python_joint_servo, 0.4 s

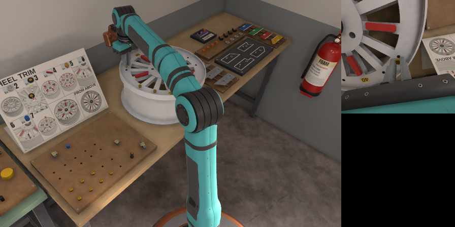R joints 13 13 77 0 90 -19, 766 -167 189, 0 0 -100, -10 100 0, 11. Base. Camera -105 459 919, 48 -53 -70, -69 -72 8
arm.servo_j([0.232, 0.218, 1.350, -0.001, 1.570, -0.332])
arm.gripper.move(0.011)
base.move(0.000, 0.000, 0.000)

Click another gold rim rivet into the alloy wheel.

arm.servo_j([0.231, 0.218, 1.358, -0.002, 1.561, -0.331])
arm.gripper.move(0.000)
